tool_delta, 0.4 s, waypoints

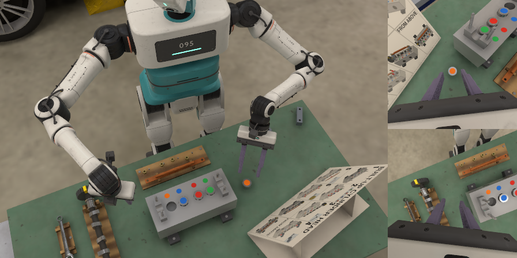R -263 1177 483, -1 98 18, 99 3 -13, 45. L 173 1264 624, -13 87 -48, -97 0 26, 54. Base. Camera 1342, -2 84 54, 100 2 0

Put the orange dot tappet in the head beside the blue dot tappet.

R455406546508480446500 L500500500500500500500 B500500500
